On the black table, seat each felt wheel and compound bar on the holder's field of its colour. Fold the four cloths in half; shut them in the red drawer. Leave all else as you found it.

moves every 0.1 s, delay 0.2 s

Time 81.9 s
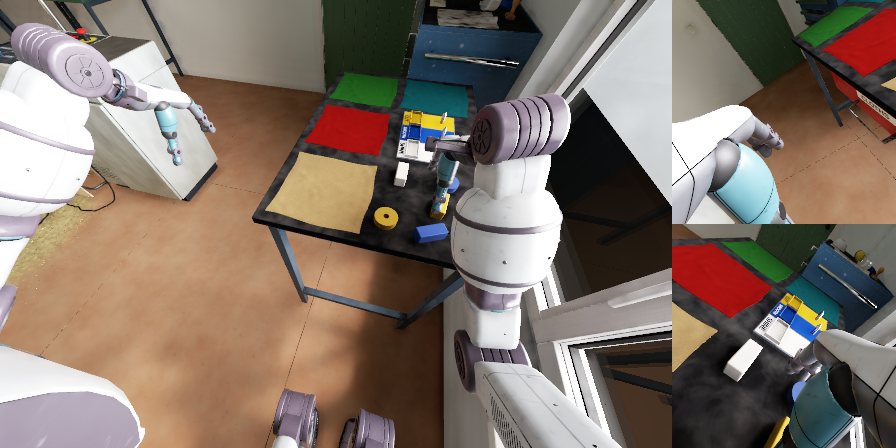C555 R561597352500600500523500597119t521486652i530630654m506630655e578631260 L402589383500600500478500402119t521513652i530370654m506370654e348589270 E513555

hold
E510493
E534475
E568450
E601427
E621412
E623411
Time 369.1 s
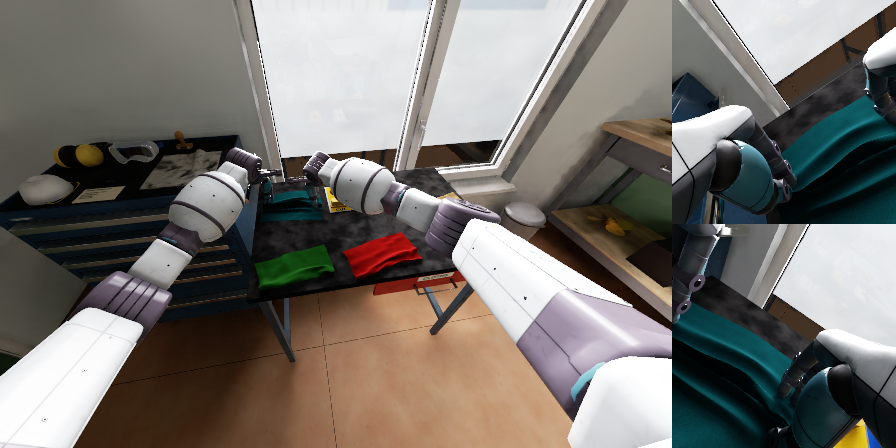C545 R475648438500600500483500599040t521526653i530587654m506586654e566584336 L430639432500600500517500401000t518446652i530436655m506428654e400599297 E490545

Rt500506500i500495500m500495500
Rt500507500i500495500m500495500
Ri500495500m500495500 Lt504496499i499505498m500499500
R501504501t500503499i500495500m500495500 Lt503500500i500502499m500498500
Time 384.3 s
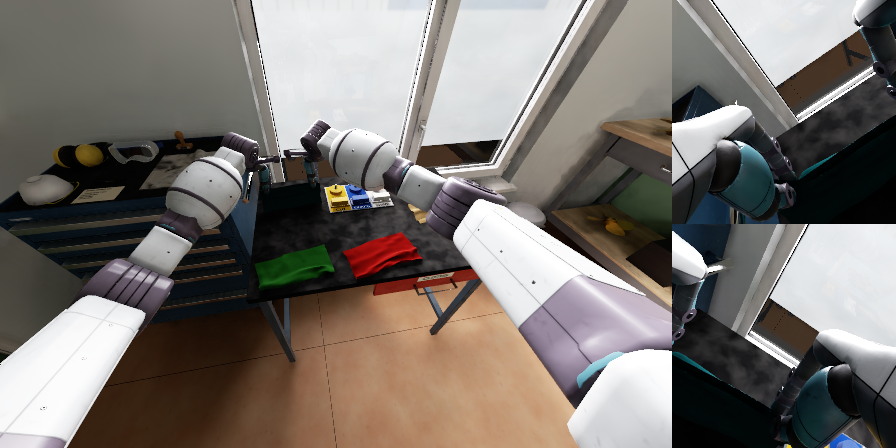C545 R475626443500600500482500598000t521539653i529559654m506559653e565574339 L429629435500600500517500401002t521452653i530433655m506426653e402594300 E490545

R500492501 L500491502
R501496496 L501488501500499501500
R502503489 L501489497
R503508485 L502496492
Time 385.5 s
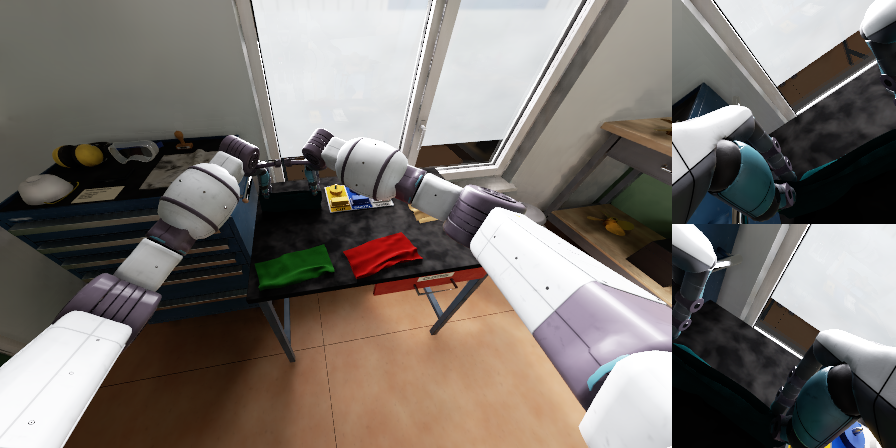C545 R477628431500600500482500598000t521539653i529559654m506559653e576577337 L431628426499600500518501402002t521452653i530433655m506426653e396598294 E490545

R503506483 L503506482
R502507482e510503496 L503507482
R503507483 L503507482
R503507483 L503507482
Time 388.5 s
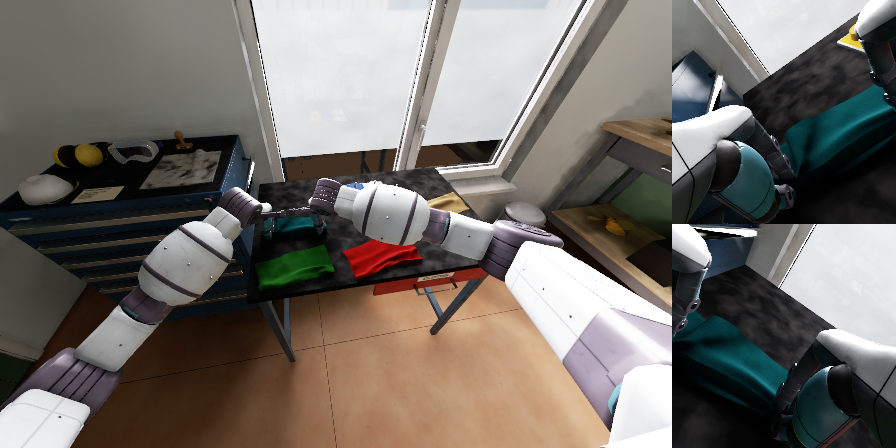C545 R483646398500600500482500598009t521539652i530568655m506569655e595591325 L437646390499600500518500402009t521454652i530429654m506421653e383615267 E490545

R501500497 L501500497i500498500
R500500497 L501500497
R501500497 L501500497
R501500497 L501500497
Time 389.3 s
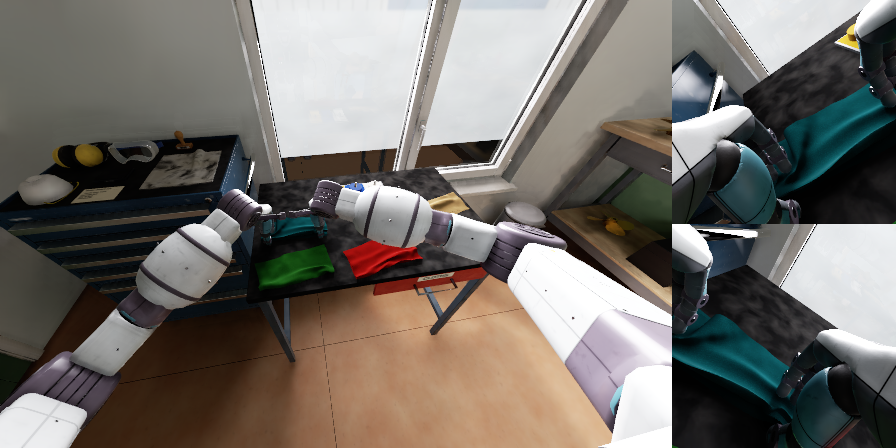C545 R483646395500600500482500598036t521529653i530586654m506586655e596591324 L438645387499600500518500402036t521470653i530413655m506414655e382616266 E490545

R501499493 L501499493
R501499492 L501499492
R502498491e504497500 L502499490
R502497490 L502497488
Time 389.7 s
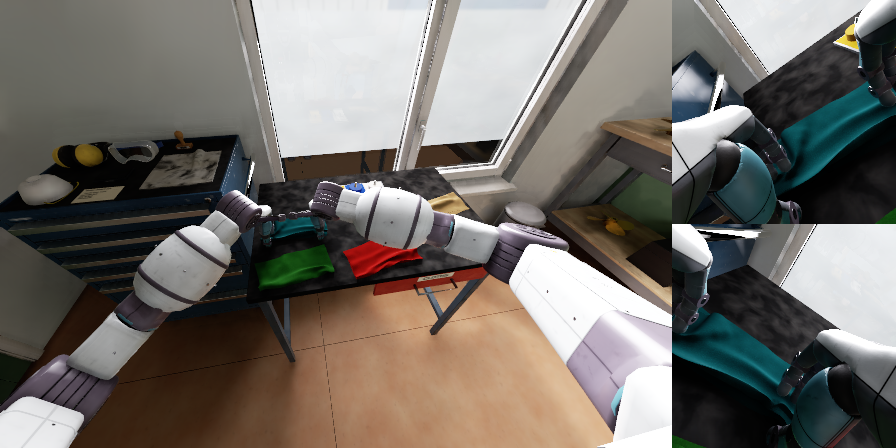C545 R483645393500600500482500598040t521528653i530588654m506588655e597591323 L438645385499600500518500402040t521472653i530412655m506412655e382616264 E490545

R502496489 L502496487
R501495489 L502494487
R501491490 L503491488
R501487493 L502487490
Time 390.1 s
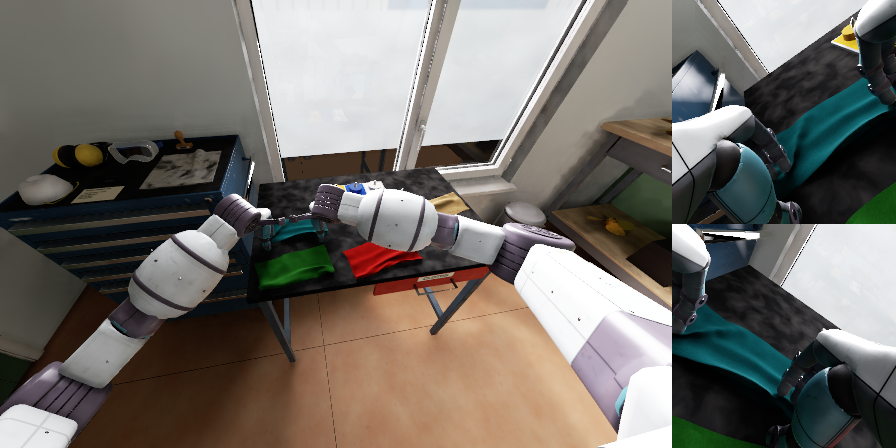C545 R484644389500600500482500598040t521528653i530588654m506588655e599591323 L439644381499600500518501402040t521472653i530412655m506412655e380617261 E490545

R501483496 L501483494
R501481499 L500481498
R500480500 L500480500e497491507
R499481500 L500481500e497491507
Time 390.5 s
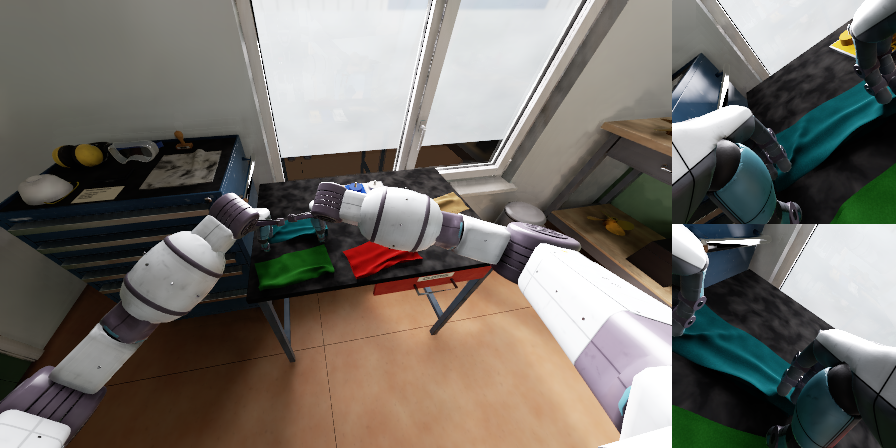C545 R485639386500600500482500598040t521528653i530588654m506588655e600589323 L440639377499600500518501402040t521472653i530412655m506412655e379616260 E490545

R499484500 L500484501
R500489500 L500490500
R500494500 L500494500
hold
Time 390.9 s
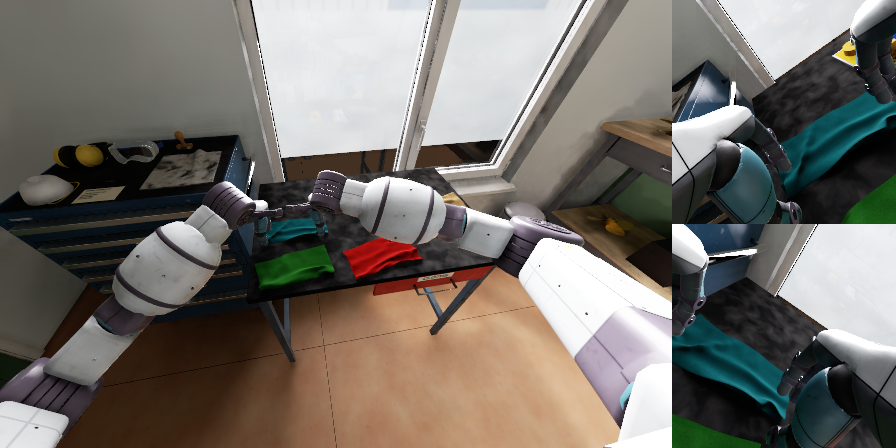C545 R485632386500600500482500598040t521528653i530588654m506588655e600587324 L440632377499600500518501402040t521472653i530412655m506412655e378614263 E490545

hold
hold
B500499500
B499497500
B497493500
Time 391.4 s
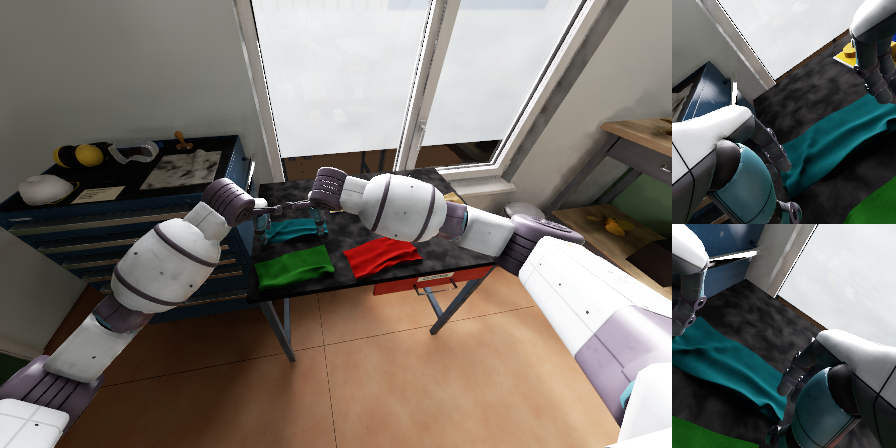C545 R485630386500600500482500598040t521528653i530588654m506588655e600586325 L440630377499600500518500402040t521472653i530412655m506412655e378613264 E490545

B496489500
B495485500
R502499500500501500500 B494481500
R501500500 B492477500
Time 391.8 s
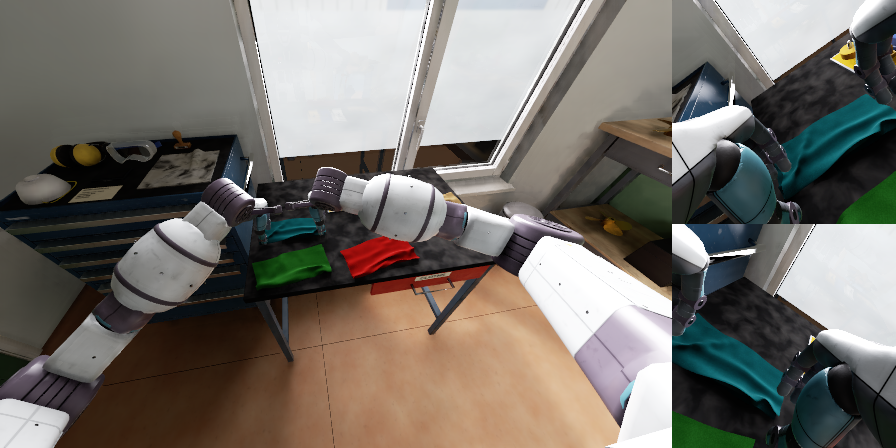C545 R485630386500600500482500598040t521528653i530588654m506588655e600586325 L440630377499600500518500402040t521472653i530412655m506412655e378613264 E490545

R500500500500500500500 B491474500
B490471500
B490469500
R501500500 B489467500
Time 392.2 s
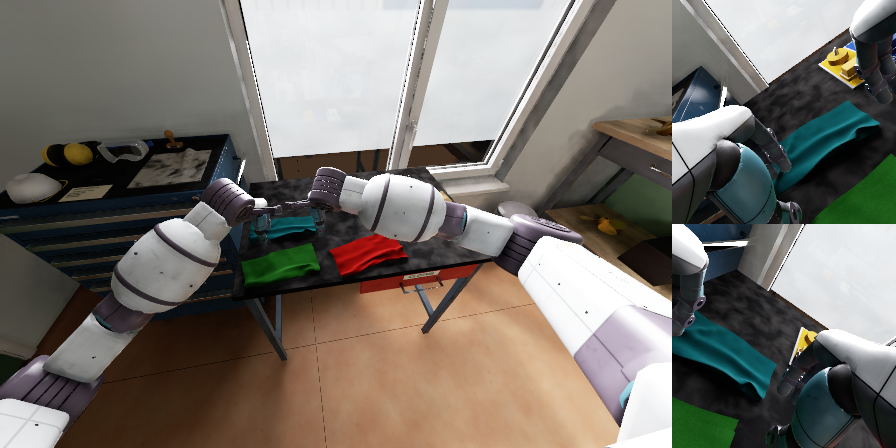C545 R485630386500600500483500599040t521528653i530588654m506588655e599586325 L440630377499600500518500402040t521472653i530412655m506412655e377613264 E490545

B488464500
B487462500
B487461500
B486460500
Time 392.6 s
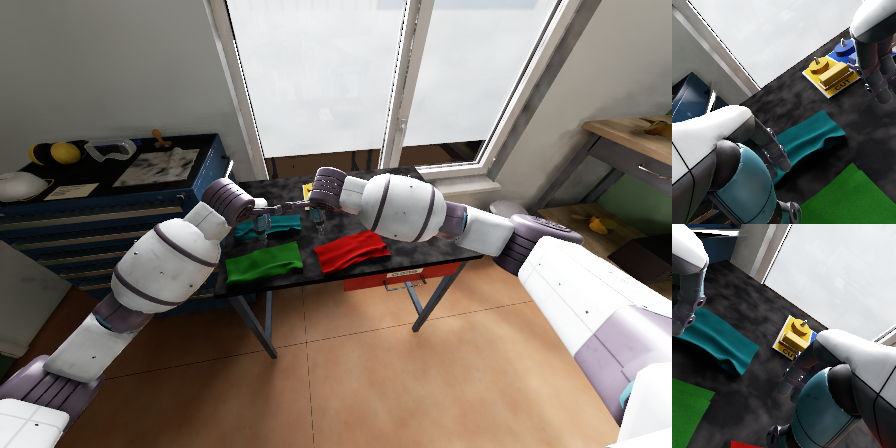C545 R485631386500600500483500599040t521528653i530588654m506588655e598586325 L440630377499600500518500402040t521472653i530412655m506412655e376613264 E490545

B486459500
B486459500
B486459500
B486460500
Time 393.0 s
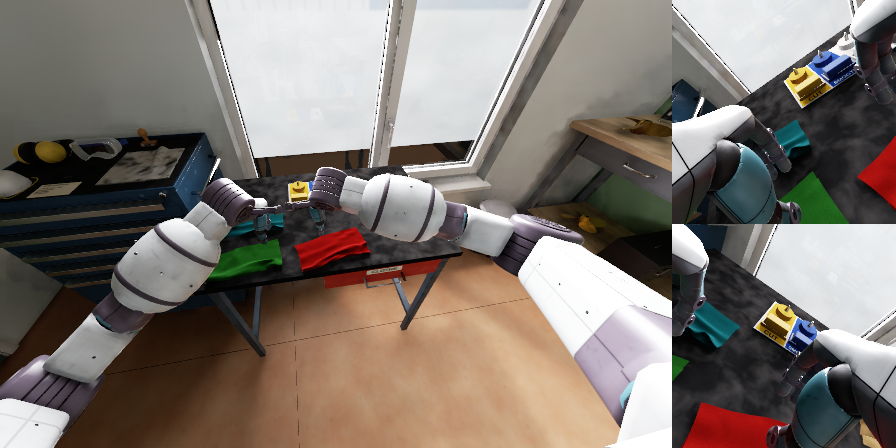C545 R485630386500600500483500599040t521528653i530588654m506588655e598586325 L440630377499600500518500402040t521472653i530412655m506412655e376613264 E490545

B487461500
B487462500
B488463500
B488465500
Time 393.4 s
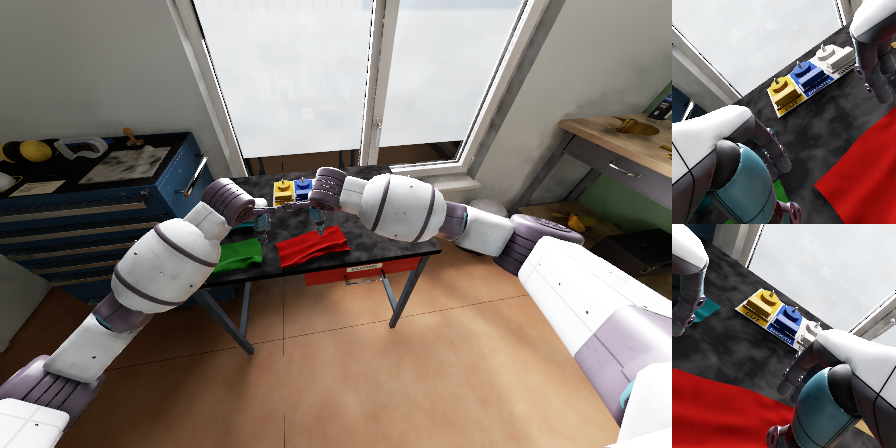C545 R485630386500600500483500599040t521528653i530588654m506588655e598586325 L440630377499600500518500402040t521472653i530412655m506412655e376613264 E490545

B489468500
B490471500
B491474500
B492477500
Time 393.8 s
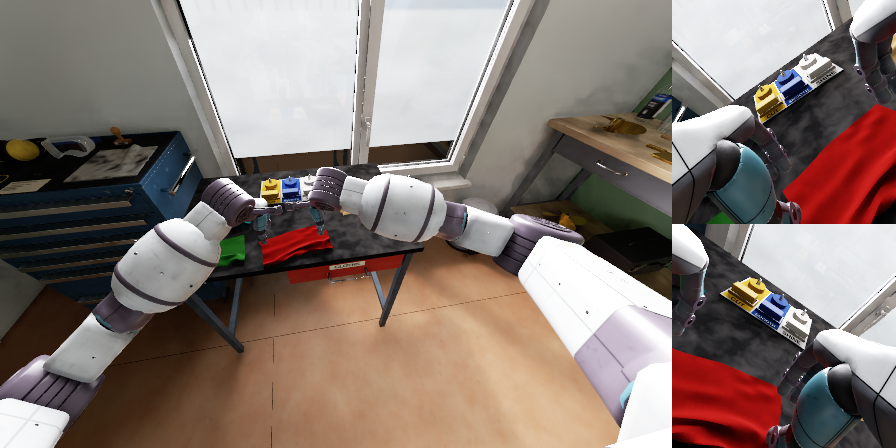C545 R485630386500600500483500599040t521528653i530588654m506588655e598586325 L440630377499600500518500402040t521472653i530412655m506412655e376613264 E490545

B493480500
B495484500
B496487500
B497491500
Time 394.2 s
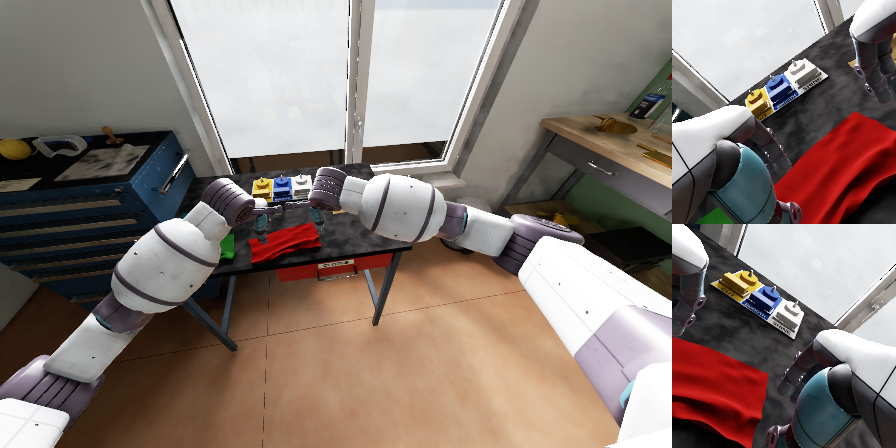C545 R485630386500600500483500599040t521528653i530588654m506588655e599586325 L440630377499600500518500402040t521472653i530412655m506412655e377613264 E490545

hold
hold
hold
hold
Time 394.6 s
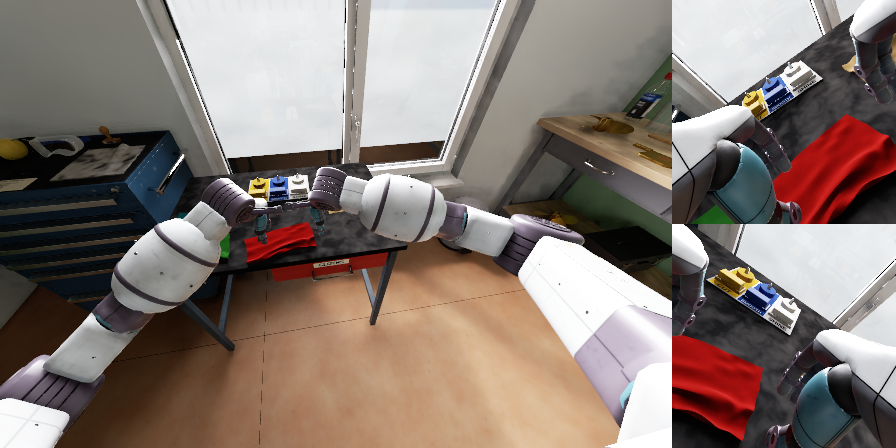C545 R485630386500600500483500598040t521528653i530588654m506588655e600586325 L440630377499600500518500402040t521472653i530412655m506412655e377613264 E490545

hold
hold
hold
hold
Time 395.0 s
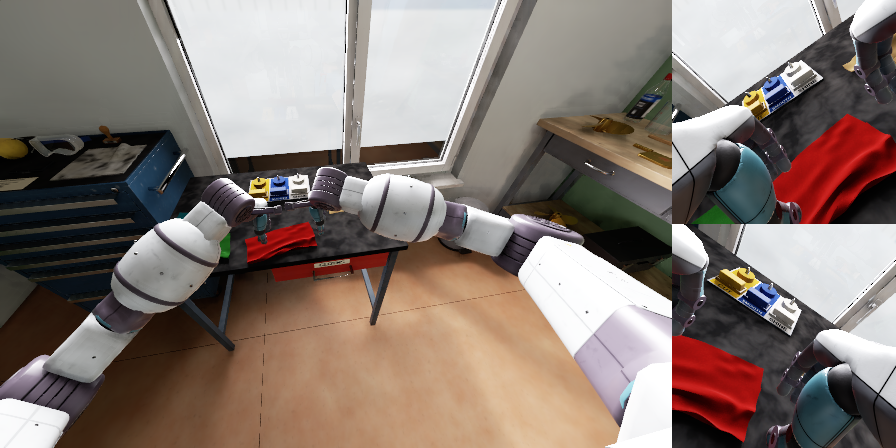C545 R485630386500600500483500598040t521528653i530588654m506588655e600586325 L440630377499600500518500402040t521472653i530412655m506412655e378613264 E490545

hold
E506504
E523516
E539527
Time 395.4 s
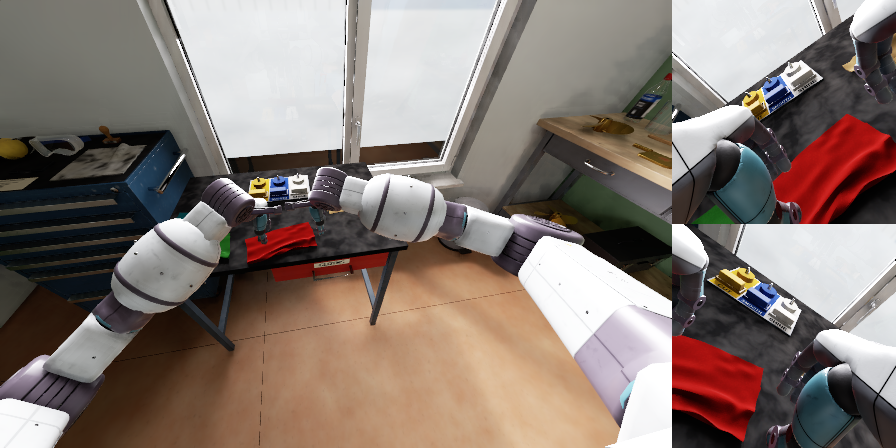C545 R485630386500600500483500599040t521528653i530588654m506588655e600586325 L440630377499600500518500402040t521472653i530412655m506412655e378613264 E490545

E543530
hold
hold
hold
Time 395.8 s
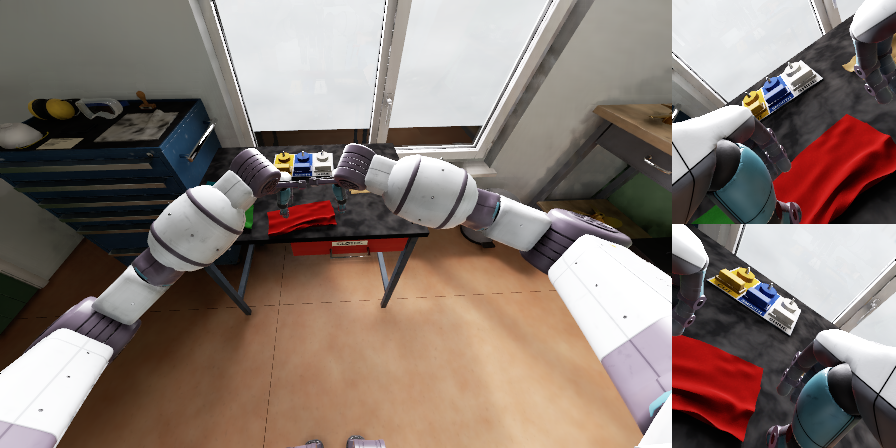C550 R506629388500600500496500600040t521528653i530588654m506588655e612585312 L460628385499600500504500400040t521472653i530412655m506412655e384612282 E498551

hold
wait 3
R500500497501500500500t500503500i500498500m500497500
R501500493502500500500t500505500i500496500m500495500
R501501486503500500500t500505500i500496500m500495500
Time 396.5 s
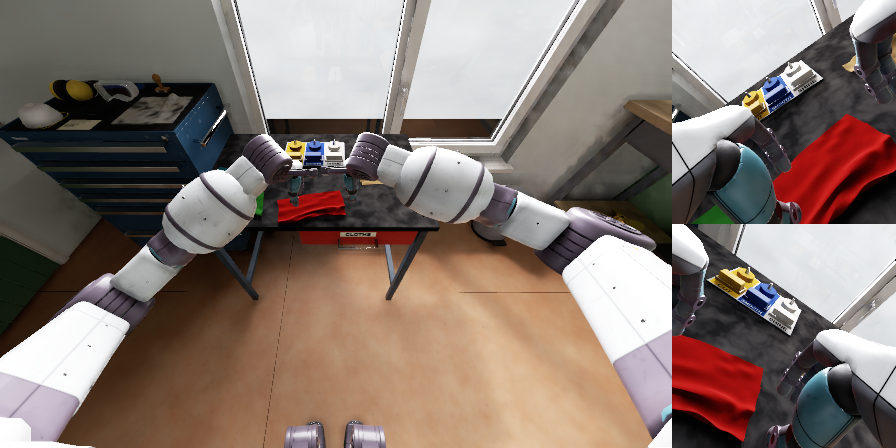C552 R511628388500600500500500600040t521528653i530588654m506588655e615584308 L466628387499600500501500400040t521472653i530412655m506412655e385611286 E500552

R502502480505500500500t500501500i500499500m500499500
R502503472507500500500t500503500i500498500m500499500
R503503467508500500500t499500500i500499500m500499500e516507483
R502503463508500500500t500501500i500499500e515507483
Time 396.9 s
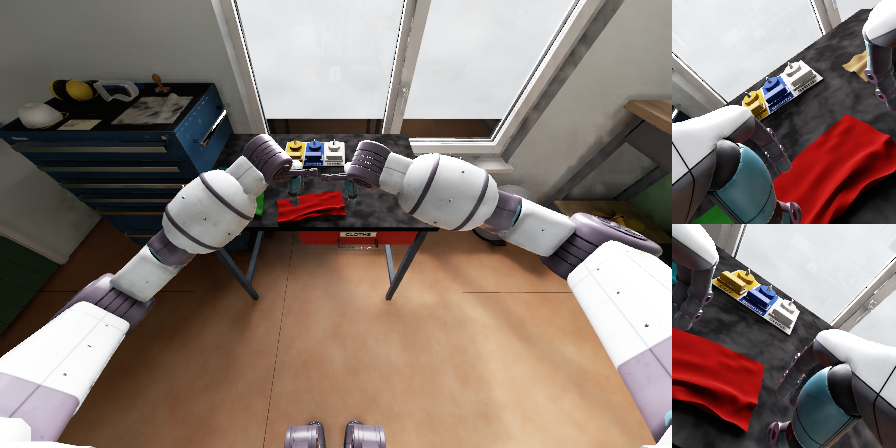C552 R512629383500600505500495600031t522532653i530584654m506583655e617586305 L466628387499600500501500400040t521472653i530412655m506412655e385611286 E500552

R503503464509500500500t500504499i500497499m500497499e514508482
R502504463509500499500t500501500i500499500m500499500e512510481
R503504464509500499500t500504500i500498500m500499500e511510481
R503507466510500500500t500499501i500500501m500501501e510511481
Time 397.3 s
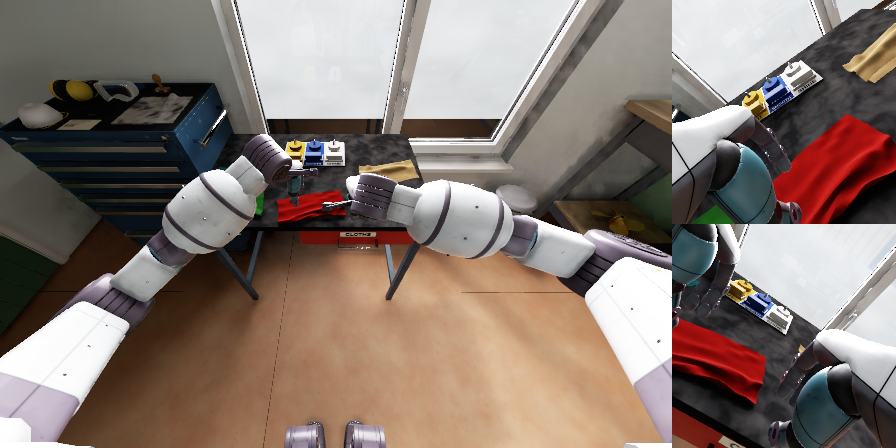C552 R513629369500599517500483599029t521533653i530583654m506582654e624589298 L466628387499600500501500400040t521472653i530412655m506412655e385611286 E500552

R504511469510500500500t500499500m500501500e510513480
R503514473511500499500e508515479
R503517477513500499500e506515478
R504522480513500500500e506516477
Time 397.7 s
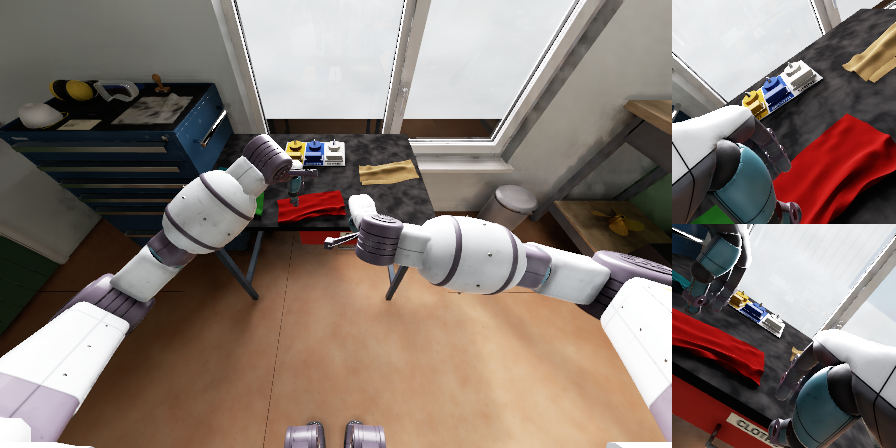C552 R514632356500595531500469595027t521535653i530582655m506582655e629594290 L466628387499600500501500400040t521472653i530412655m506412655e385611286 E500552

R505524483513500500500e506516477
R505524485513500500500e504516478
R504524487514500499500e502515479
R504524489514500499500e500515481
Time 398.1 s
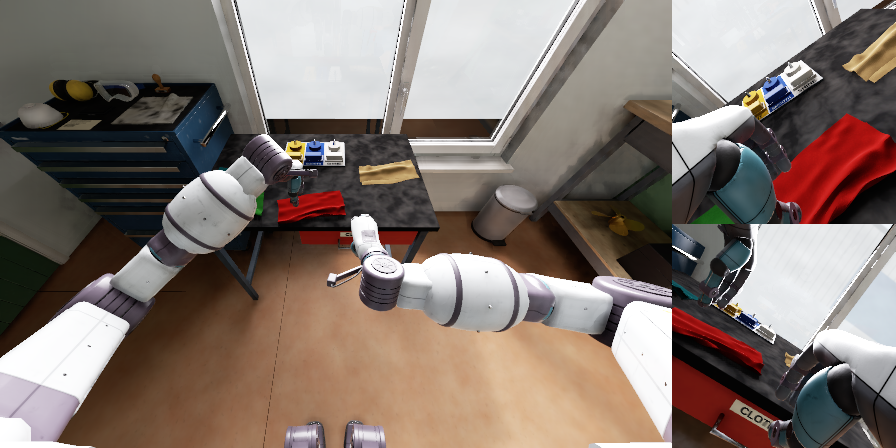C552 R516639348500588548500452588028t521534653i530582655m506582654e631600280 L466628387499600500501500400040t521472653i530412655m506412655e385611286 E500552

R504523491515500500500e499515483
R504527496514500500500e497515486
R503530501513500500500e494514489
R503531507512500500500e491513493
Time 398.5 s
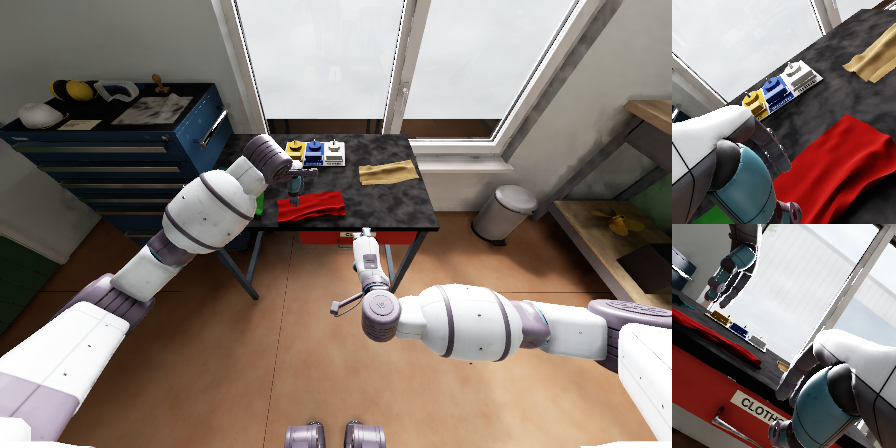C552 R518647344500577564500436577028t521534653i530582655m506582654e632606273 L466628387499600500501500400040t521472653i530412655m506412655e385611286 E500552

R502530510511500500500e489513496
R502525511509500500500e490511499
R502519509507500500500
R501513506505500500500
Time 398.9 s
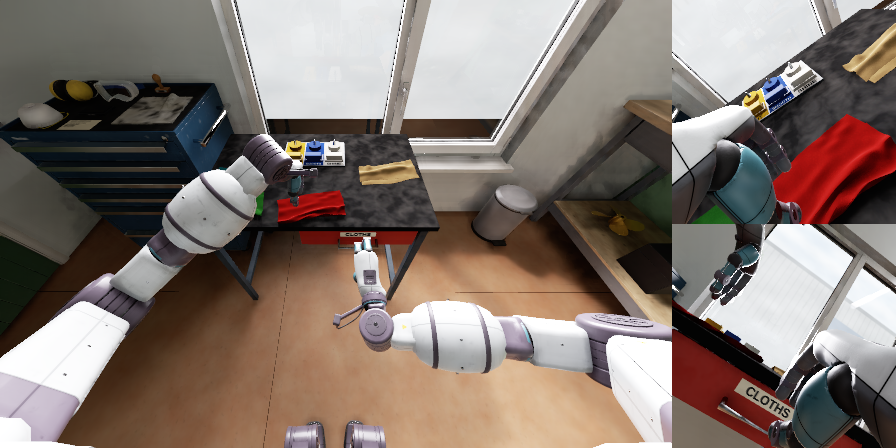C552 R519659346500564577500423564028t521534653i530582655m506582654e629612269 L466628387499600500501500400040t521472653i530412655m506412655e385611286 E500552

R500508504504500499500
hold
hold
R500500500
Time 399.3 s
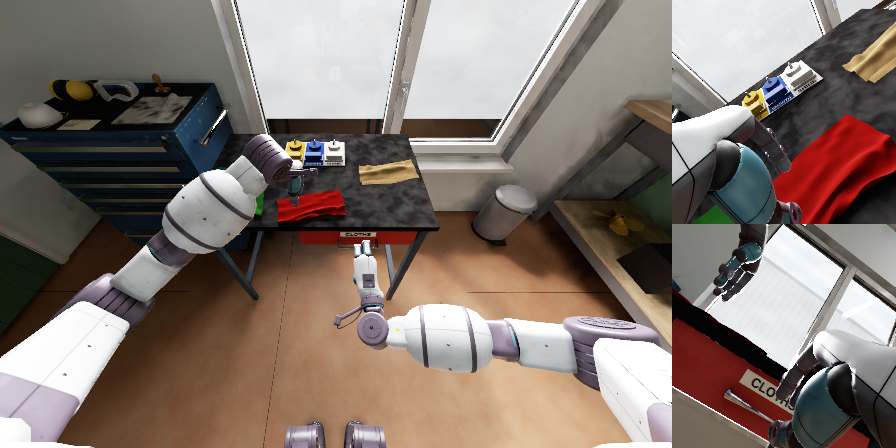C552 R519664349500558582500418558028t521534653i530582655m506582654e626614269 L466628387499600500501500400040t521472653i530412655m506412655e385611286 E500552

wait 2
R500501501
R500501502
R500502503
R500502504
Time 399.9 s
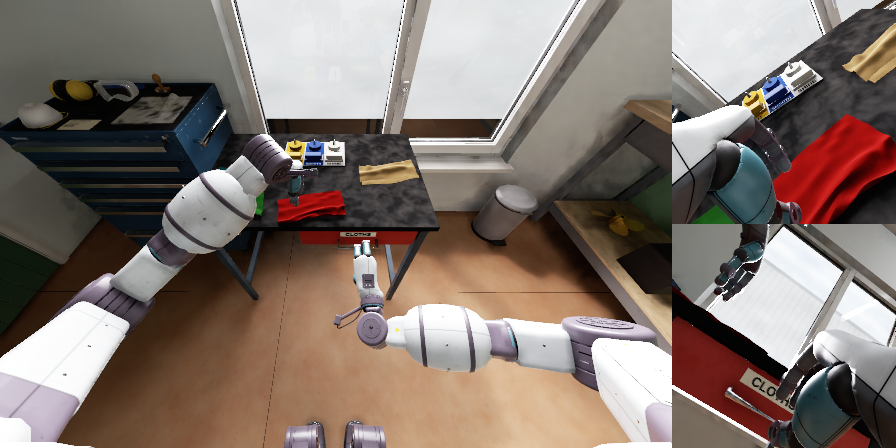C552 R519665350500557582499418557028t521534653i530582655m506582654e625615269 L466628387499600500501500400040t521472653i530412655m506412655e385611286 E500552

R500502505
R500502506
R500503506
R500503506
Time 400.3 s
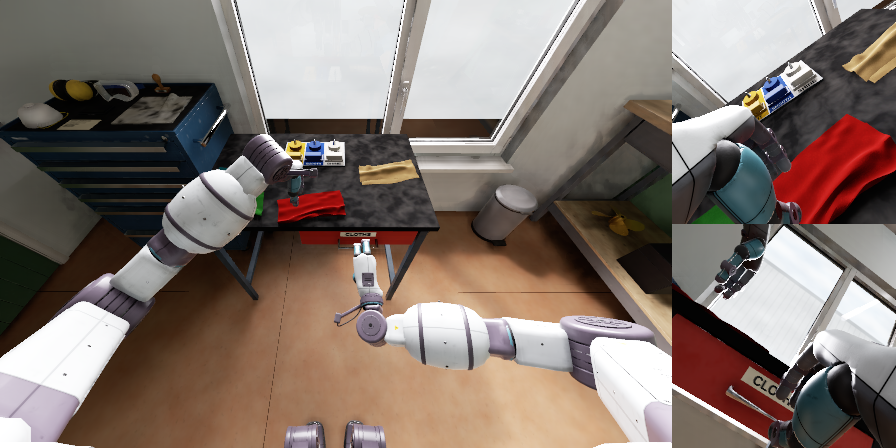C552 R519666351500557582499418557028t521534653i530582655m506582654e625615269 L466628387499600500501500400040t521472653i530412655m506412655e385611286 E500552

R500502505
R500502505
R500503505
R500503506e498498504
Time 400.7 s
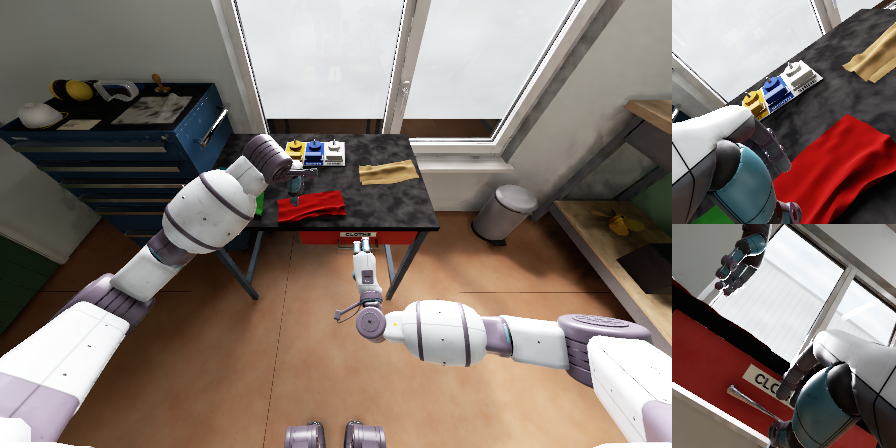C552 R519667354500557582499418557028t521534653i530582655m506582654e624615270 L466628387499600500501500400040t521472653i530412655m506412655e385611286 E500552

R500503505e498498505
R500503505
R500504504
R501503505
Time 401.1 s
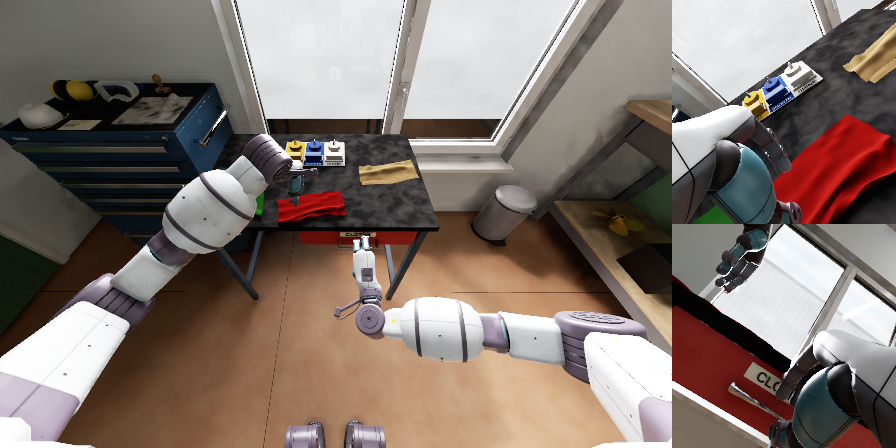C552 R519668356500557582499418557028t521534653i530582655m506582654e623615272 L466628387499600500501500400040t521472653i530412655m506412655e385611286 E500552

R501503505
R500504505
R500503505
R500503505
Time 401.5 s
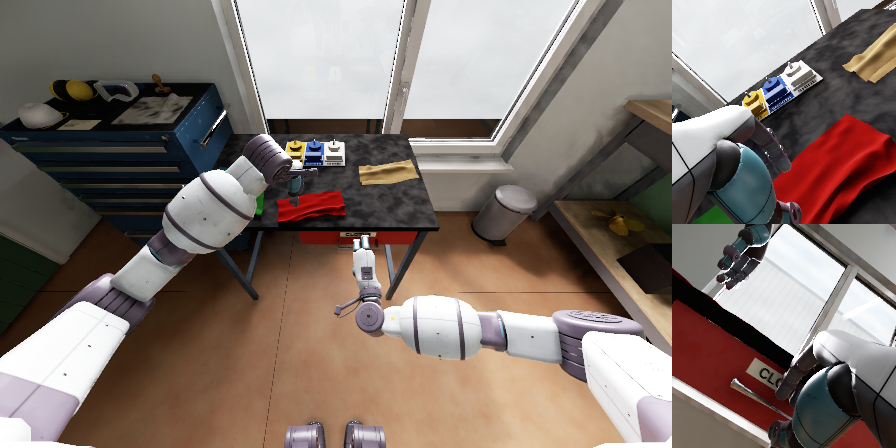C552 R519669358500557582499418557028t521534653i530582655m506582654e623615272 L466628387499600500501500400040t521472653i530412655m506412655e385611286 E500552

R500503505
R500504505
R500504504
R499502503
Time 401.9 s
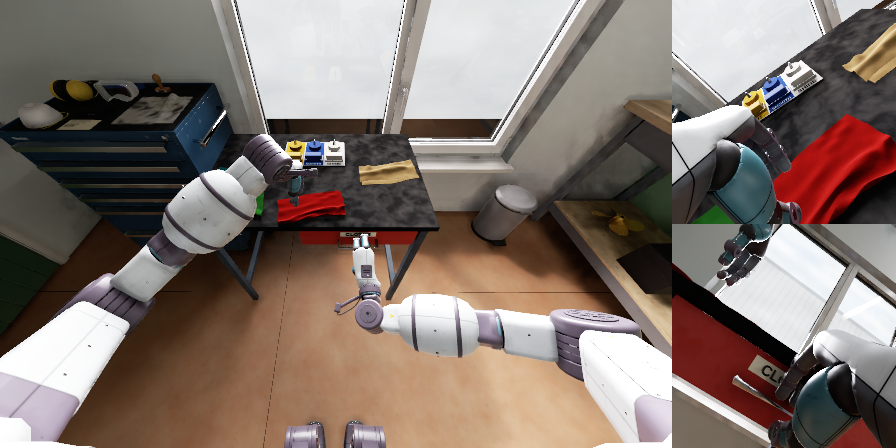C552 R519671360500557582499418557028t521534653i530582655m506582654e622615273 L466628387499600500501500400040t521472653i530412655m506412655e385611286 E500552

R499501501
hold
hold
hold
Rt500503500i500496500m500497500
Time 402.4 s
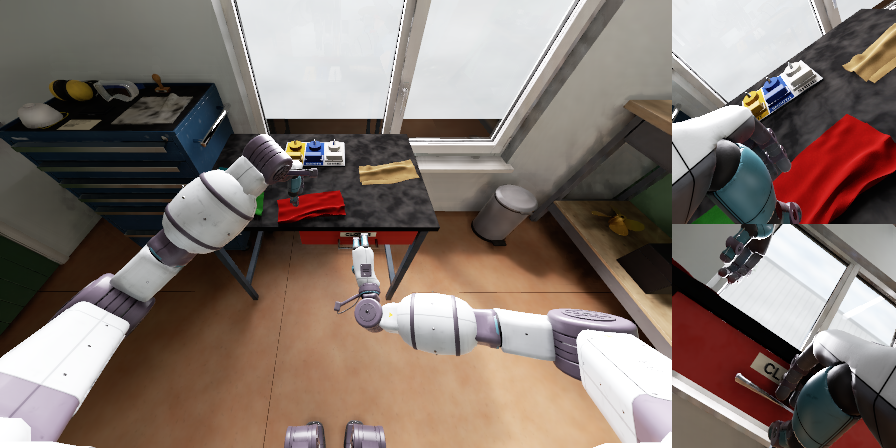C552 R519672361500557582499418557028t521534653i530582655m506582654e621616273 L466628387499600500501500400040t521472653i530412655m506412655e385611286 E500552

Rt500505500i500494500m500495500
Ri500494500
Rt500504500i500494500m500495500
Rt500503500i500494500m500495500
Rt500503500i500493499m500495500
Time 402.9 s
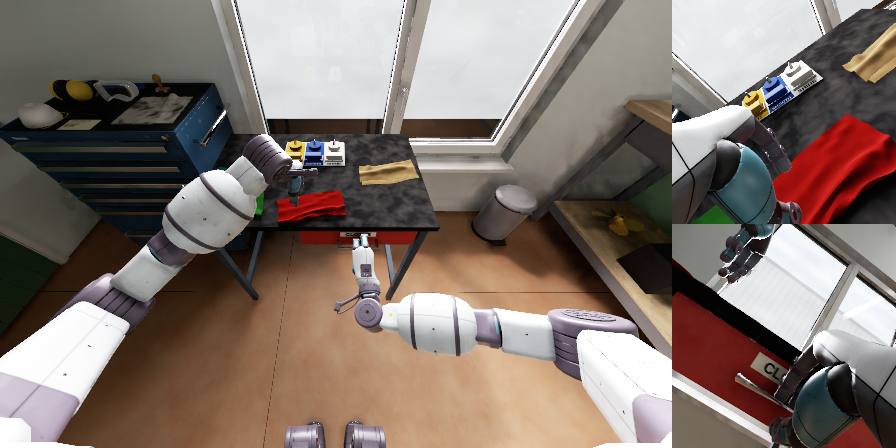C552 R519672361500557582499418557018t521538653i530576655m506578654e621616273 L466628387499600500501500400040t521472653i530412655m506412655e385611286 E500552

Rt500504500i500493499m500495500
Rt500504500i500494500m500495500
Rt500504500i500496500m500495500
Rt500504500i500501500m500495500
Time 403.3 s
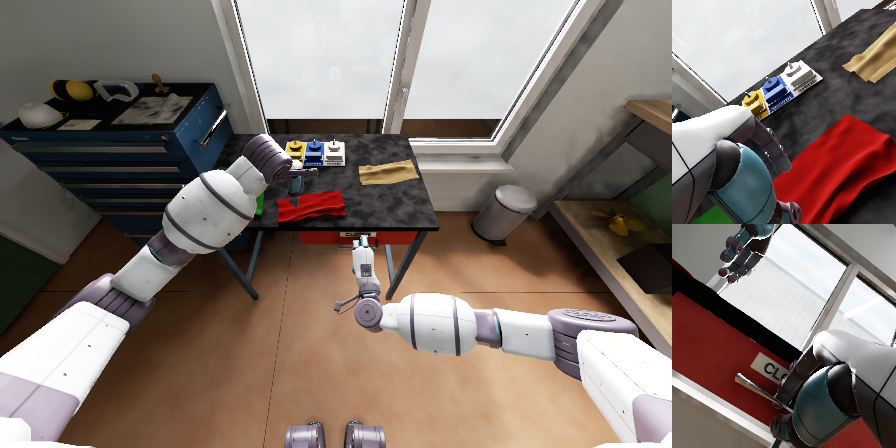C552 R519672361500557582499418557008t522542653i530568654m506572655e621616273 L466628387499600500501500400040t521472653i530412655m506412655e385611286 E500552

Rt500504500m500495500
Rt500504500
R500500500t500504500m500499500
Rt500503499i500497499m500498499
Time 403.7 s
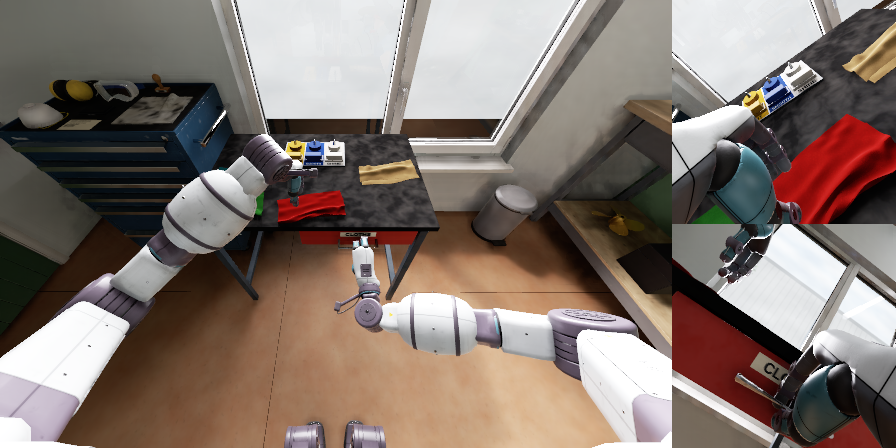C552 R519672361500557582499418557001t522547653i530569655m506566655e621616273 L466628387499600500501500400040t521472653i530412655m506412655e385611286 E500552

Rt501512495i500491496m500495497
Rt502521491i499485494m501491495
Rt503525489i499484493m501490495
Rt502523490i499485494m501492496
hold
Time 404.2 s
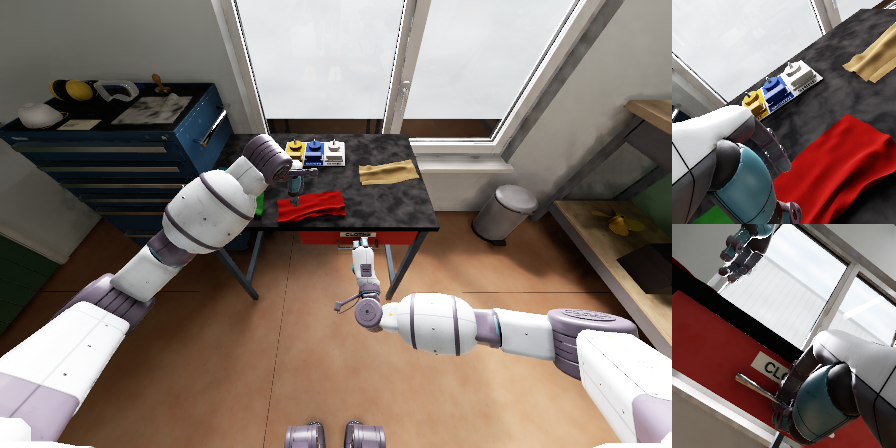C552 R519672361500557582499418557000t522550652i529566653m506564654e621616273 L466628387499600500501500400040t521472653i530412655m506412655e385611286 E500552

R500498498t503522491m500494497
R500498497
R500498495
R500498494
R500498493
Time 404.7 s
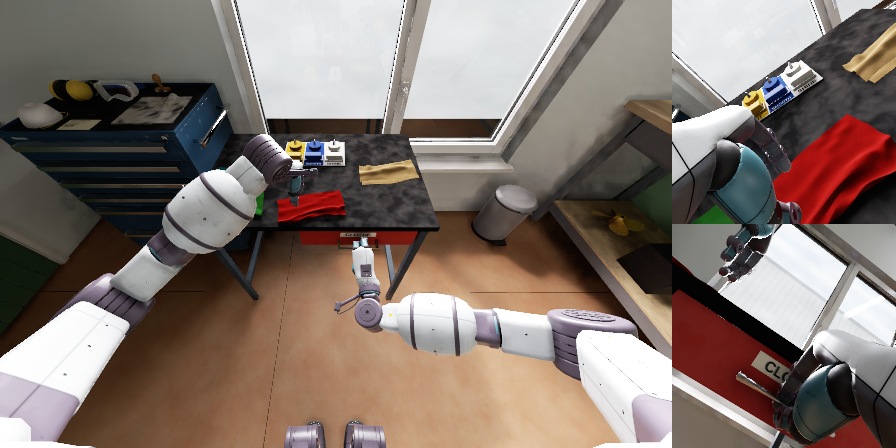C552 R519672361500557582499418557000t522551652i529565653m506563653e621616273 L466628387499600500501500400040t521472653i530412655m506412655e385611286 E500552

R500498493
R500498492
R500498492e502498500
R500498494
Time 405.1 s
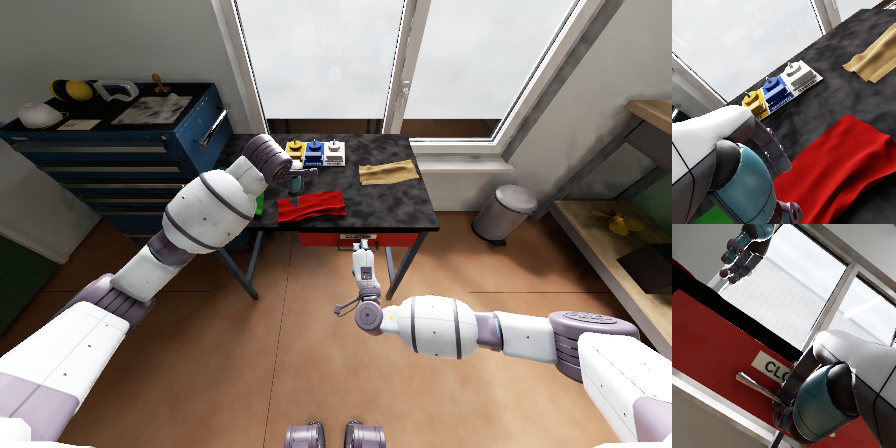C552 R519672359500557582499418557000t522551652i529565653m506563653e621616272 L466628387499600500501500400040t521472653i530412655m506412655e385611286 E500552

R500497497
hold
hold
R500498498
R500498496
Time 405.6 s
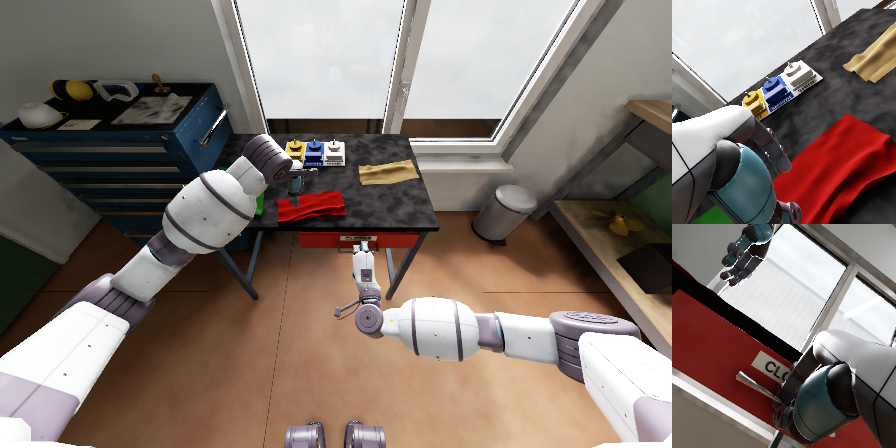C552 R519672357500557582499418557000t522551652i529565653m506563653e622616272 L466628387499600500501500400040t521472653i530412655m506412655e385611286 E500552

R500497493
R500497489
R500498487
R500498484
R500497481
